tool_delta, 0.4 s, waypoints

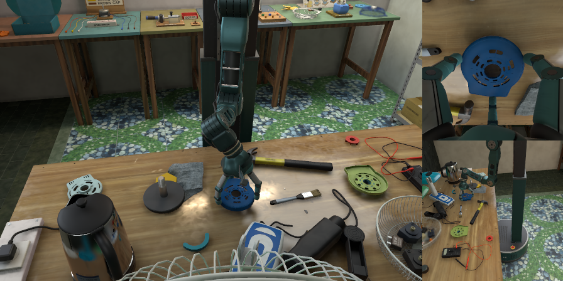R 76 726 724, 1 100 0, -93 0 36, 122, tips 0 -69 153, 60 35 153, -60 35 153. Base. Camera 766, 0 59 81, 100 0 0

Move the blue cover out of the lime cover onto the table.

R504507518499501501485t500508501i487493501m512493501 B500500500
